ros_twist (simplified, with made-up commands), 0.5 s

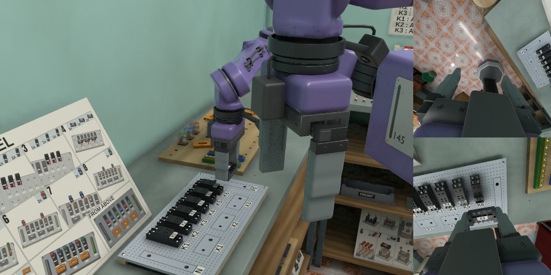R 438 -245 89, 0 -1 -100, -64 -77 0, 59. L 542 249 330, 0 0 -100, 0 -100 0, 94. Camera 743 604 549, -26 -88 -39, -96 29 1

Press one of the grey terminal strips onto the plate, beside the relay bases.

right_twist: {linear: {x: -0.014, y: 0.057, z: -0.023}, angular: {x: 0.00, y: 0.00, z: -0.01}}
right_gripper: {position: 0.049}
left_twist: {linear: {x: 0.000, y: 0.000, z: 0.000}, angular: {x: 0.00, y: 0.00, z: 0.00}}
left_gripper: {position: 0.094}
